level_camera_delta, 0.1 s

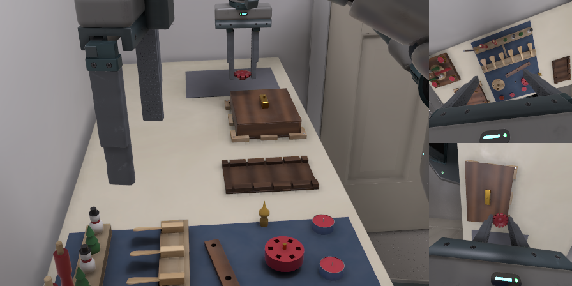R 56 462 1199, -1 100 0, -100 -1 -2, 42. L -88 260 492, 0 100 0, 12 0 99, 128. Base. Camera 563, -1 48 88, 100 3 0

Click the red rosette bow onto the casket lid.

R540505458500496499490 L500500500500500500500 B500500500
